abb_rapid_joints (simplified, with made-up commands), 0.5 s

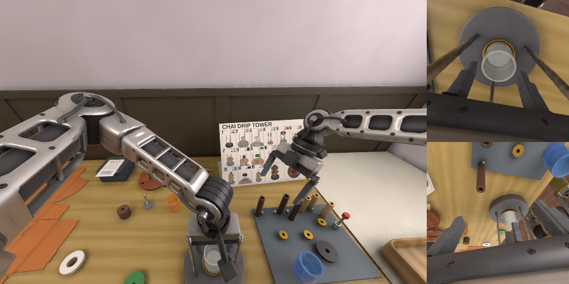R joints 107 31 -120 83 -46 72 -95, 455 -114 204, -28 31 -91, -74 -67 0, 110. L joints 97 22 -116 125 -99 67 -61, 287 52 113, 0 -1 -100, -26 97 -1, 63. Torso joints 457. Base. Camera 127 19 551, 82 18 -54, 21 -98 0
T_ROB_R: MoveAbsJ [106.7,31.1,-119.6,82.7,-46.2,72.4,-95.5], v10, fine, tool0;
T_ROB_R: g_MoveTo 110.0;
T_ROB_L: MoveAbsJ [96.7,21.8,-115.9,125.4,-98.6,66.7,-61.3], v10, fine, tool0;
T_ROB_L: g_MoveTo 63.1;
Set_torso [457.4];
Set_base [0.0,0.0,0.0];

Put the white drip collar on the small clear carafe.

T_ROB_R: MoveAbsJ [106.7,31.1,-119.6,82.7,-46.1,72.5,-95.4], v10, fine, tool0;
T_ROB_L: MoveAbsJ [111.2,28.3,-102.2,128.1,-76.0,76.5,-69.0], v300, fine, tool0;
